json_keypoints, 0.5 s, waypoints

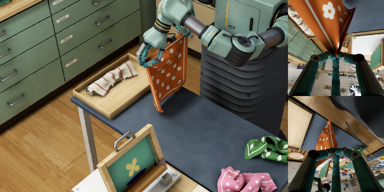R 322 -122 265, 19 33 -93, -11 94 31, 0, tips 0 -9 144, 5 2 143, -6 4 144. L 575 -123 265, 45 -21 -87, -23 91 -34, 0, tips 0 10 144, 5 -3 143, -5 -3 142. Base. Camera 1555 852 1324, -53 -53 -66, -68 73 -5
{"right": {"points": [299.5, -161.5, 376.3, 323.4, -131.8, 262.1, 321.1, -112.9, 268.3], "thumb": [0.0, -9.4, 144.4], "index": [5.3, 2.3, 143.4], "middle": [-5.5, 3.7, 143.7]}, "left": {"points": [520.6, -97.8, 369.1, 572.7, -113.9, 261.7, 577.3, -132.1, 268.5], "thumb": [0.0, 9.7, 144.3], "index": [5.4, -3.3, 142.7], "middle": [-5.1, -3.5, 142.3]}, "base": [0.0, 0.0, 0.000]}

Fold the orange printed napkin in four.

{"right": {"points": [295.8, -131.7, 338.9, 318.4, -100.0, 225.0, 316.5, -81.2, 231.5], "thumb": [0.0, 2.6, 137.8], "index": [-8.5, -5.3, 133.3], "middle": [9.3, -5.3, 133.0]}, "left": {"points": [519.0, -67.5, 333.5, 568.3, -82.8, 224.7, 572.3, -101.3, 231.0], "thumb": [0.0, -1.2, 138.2], "index": [-7.6, 4.5, 133.7], "middle": [6.7, 3.4, 134.3]}, "base": [0.2, 0.0, 0.000]}
